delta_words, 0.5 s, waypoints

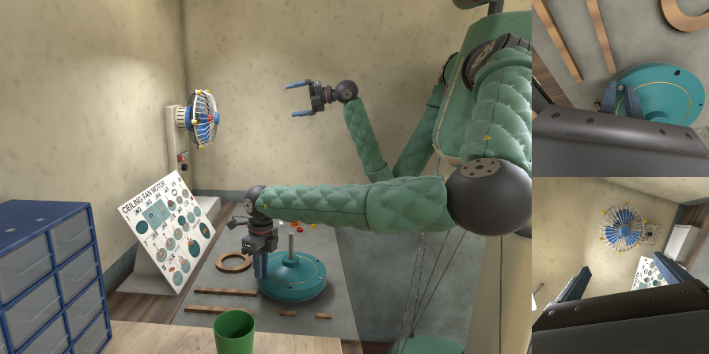R 103 56 1299, -97 17 19, 23 90 37, 110. L -16 500 794, 0 100 0, 55 0 83, 16. Base. Camera 1403, 0 27 96, 100 0 0

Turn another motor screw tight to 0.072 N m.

R right 0 L up 2 ccw 4 close 3 B500500500
